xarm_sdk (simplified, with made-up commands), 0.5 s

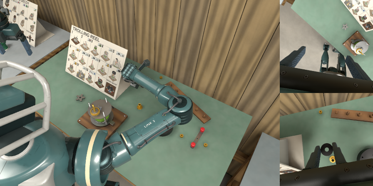R 543 -312 142, 45 -23 -86, -46 -89 0, 33. L 438 208 415, -1 0 -100, 0 -100 0, 110. Base. Camera -223 -403 990, 64 9 -77, 11 -99 -3
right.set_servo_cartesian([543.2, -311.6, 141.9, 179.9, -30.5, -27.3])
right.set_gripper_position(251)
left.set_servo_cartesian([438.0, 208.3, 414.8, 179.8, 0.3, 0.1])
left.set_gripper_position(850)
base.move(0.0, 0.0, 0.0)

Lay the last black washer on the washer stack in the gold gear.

right.set_servo_cartesian([452.5, -194.8, 184.4, 179.8, -30.1, -25.4])
right.set_gripper_position(176)
left.set_servo_cartesian([438.0, 208.3, 415.0, 179.8, 0.3, 0.1])
base.move(0.1, -0.1, 0.0)
